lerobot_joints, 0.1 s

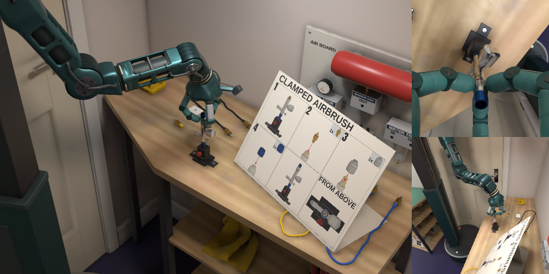R joints 57 19 77 19 -65 146, 353 -365 139, -6 3 -100, -90 44 7, 15, tips 0 -16 136, 14 8 136, -13 8 136. Torso joints 838. Camera -934 -701 1171, 75 19 -63, 24 -97 -1
{"j1.pos": 56.7, "j2.pos": 18.9, "j3.pos": 77.2, "j4.pos": 19.2, "j5.pos": -65.4, "j6.pos": 146.1, "grip.pos": 10, "thumb_x.pos": 0.0, "thumb_y.pos": -16.0, "thumb_z.pos": 136.0, "index_x.pos": 13.6, "index_y.pos": 7.8, "index_z.pos": 135.9, "middle_x.pos": -13.3, "middle_y.pos": 7.7, "middle_z.pos": 136.4, "t1.pos": 838.4}

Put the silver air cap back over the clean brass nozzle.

{"j1.pos": 58.9, "j2.pos": 22.1, "j3.pos": 72.3, "j4.pos": 30.6, "j5.pos": -75.4, "j6.pos": 119.3, "grip.pos": 13, "thumb_x.pos": 0.0, "thumb_y.pos": -19.0, "thumb_z.pos": 136.0, "index_x.pos": 16.1, "index_y.pos": 9.3, "index_z.pos": 136.0, "middle_x.pos": -15.9, "middle_y.pos": 9.2, "middle_z.pos": 136.4, "t1.pos": 838.3}
